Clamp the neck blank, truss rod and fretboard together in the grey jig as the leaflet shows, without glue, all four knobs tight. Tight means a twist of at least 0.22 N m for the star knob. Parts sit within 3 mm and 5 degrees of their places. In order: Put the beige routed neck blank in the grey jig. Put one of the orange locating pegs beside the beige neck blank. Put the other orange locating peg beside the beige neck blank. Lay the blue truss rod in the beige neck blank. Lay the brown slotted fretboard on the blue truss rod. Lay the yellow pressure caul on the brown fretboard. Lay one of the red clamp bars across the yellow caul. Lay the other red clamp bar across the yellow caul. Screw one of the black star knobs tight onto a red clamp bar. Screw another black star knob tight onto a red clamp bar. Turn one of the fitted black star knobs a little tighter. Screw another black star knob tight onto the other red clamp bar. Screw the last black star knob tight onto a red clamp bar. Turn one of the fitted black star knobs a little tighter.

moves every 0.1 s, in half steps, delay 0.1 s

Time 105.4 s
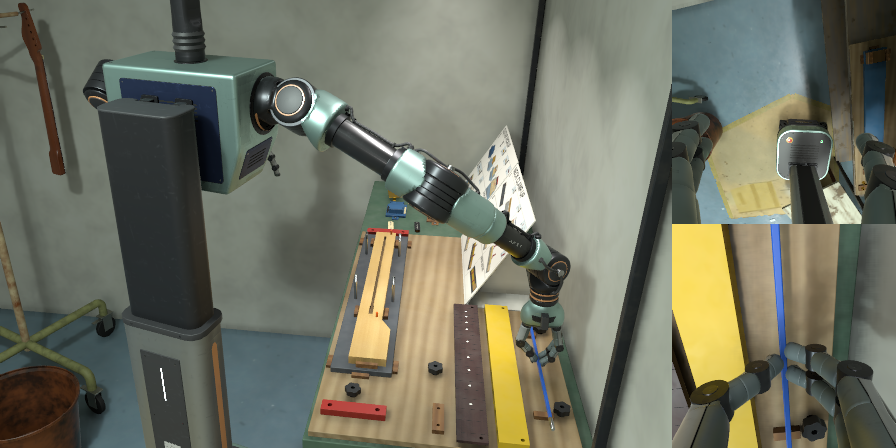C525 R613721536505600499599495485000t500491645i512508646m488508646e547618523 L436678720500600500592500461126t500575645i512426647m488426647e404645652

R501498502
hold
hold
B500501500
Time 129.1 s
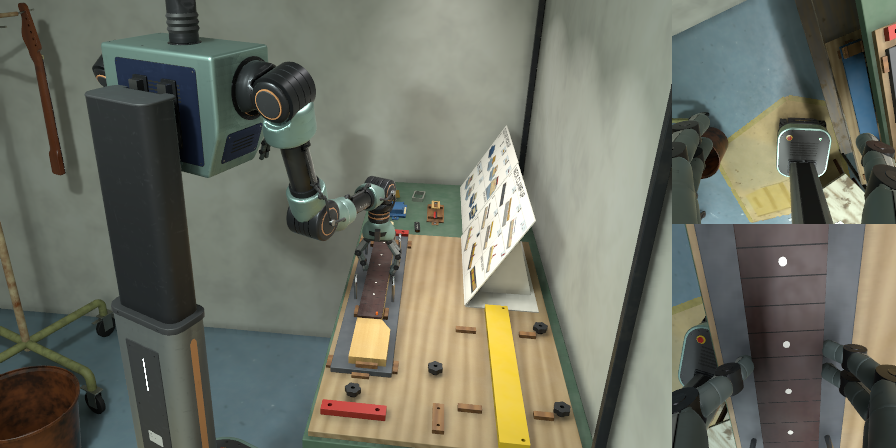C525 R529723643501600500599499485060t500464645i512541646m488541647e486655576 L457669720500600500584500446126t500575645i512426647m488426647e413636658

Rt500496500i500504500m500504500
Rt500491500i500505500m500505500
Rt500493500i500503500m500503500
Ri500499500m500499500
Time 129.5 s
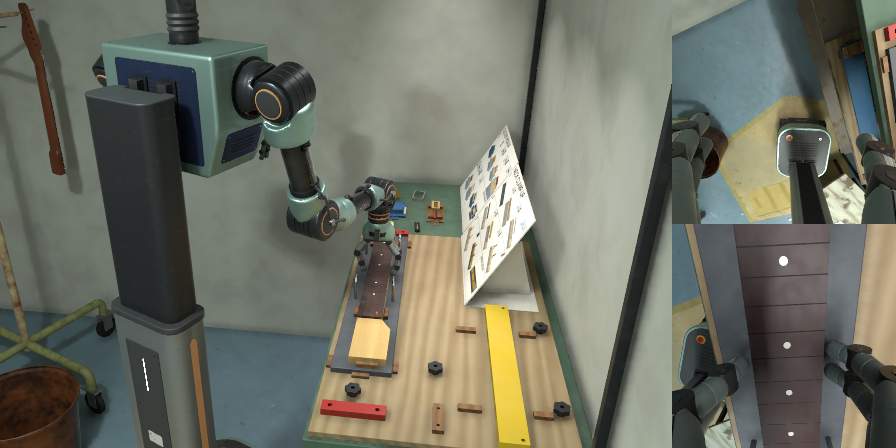C525 R529724643501600499599499485072t500457645i512546646m488546647e486655576 L457669720500600500584500446126t500575645i512426647m488426647e413636658

hold
R500498497
R500486497
R499472498
R499462498501500502500
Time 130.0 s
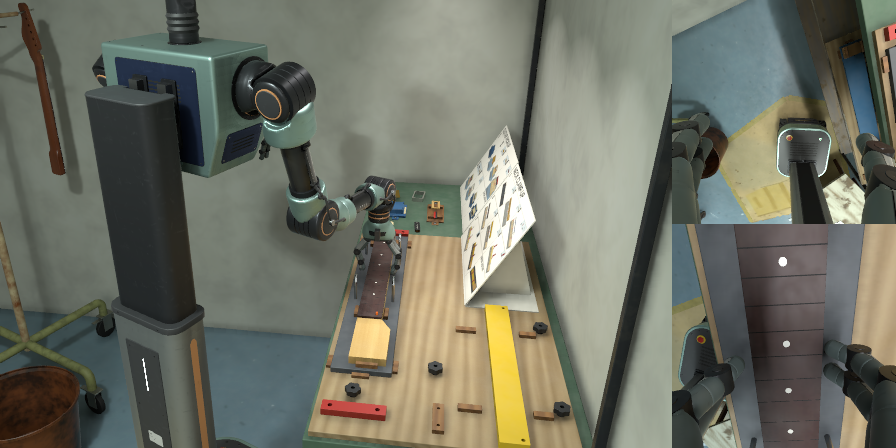C525 R529722642501600500599499485071t500455645i512544646m488544647e486655576 L457669720500600500584500446126t500575645i512426647m488426647e413636658

R499462498
R500476497
hold
hold
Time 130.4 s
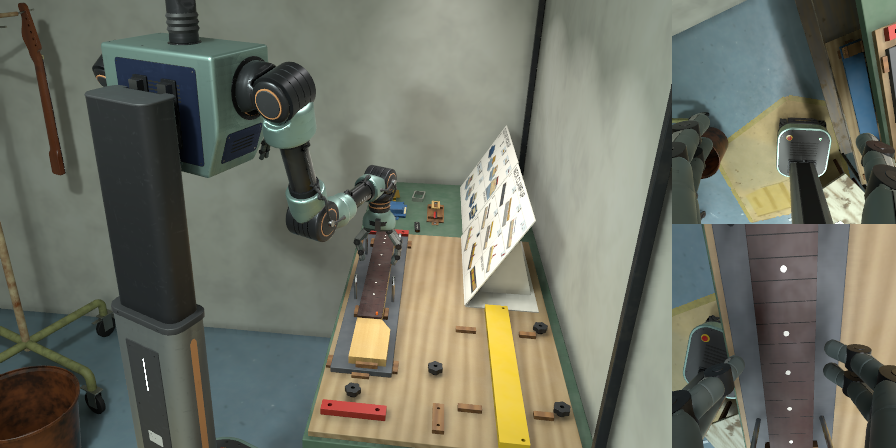C525 R529715642500600500599500485071t500455645i512544646m488544647e486655575 L457669720500600500584500446126t500575645i512426647m488426647e413636658

hold
R516502485i500499500m500499500
R535502470
R555504448t500501500
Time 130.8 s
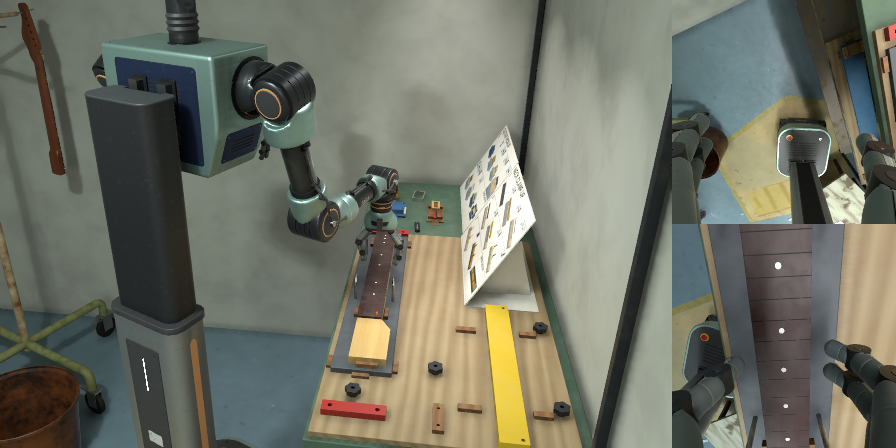C525 R532715640500600500599500485071t500455645i512544646m488543647e489655573 L457669720500600500584500446126t500575645i512426647m488426647e413636658

R568506435
R575508424
R571508419
R567506415
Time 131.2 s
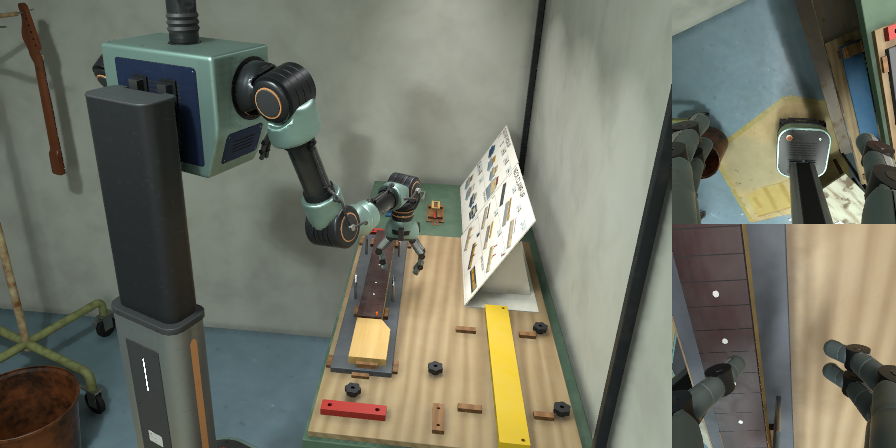C525 R547716625500600500599500485070t500456645i512543646m488543647e501654560 L457669720500600500584500446126t500575645i512426647m488426647e413636658

R563506413
R558506409
R554506408
R553506406
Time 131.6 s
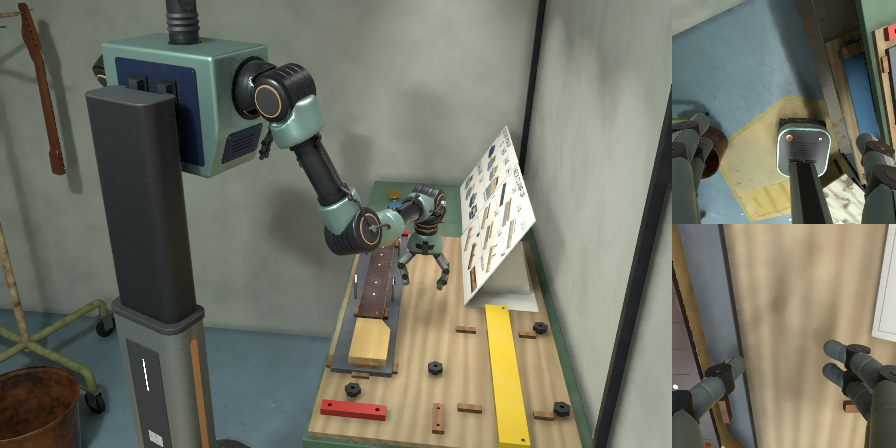C525 R560717606500600500599500485070t500456645i512543646m488543647e511650544 L457669720500600500584500446126t500575645i512426647m488426647e413636658

R550508406
R551506404
R550506406
R549506404
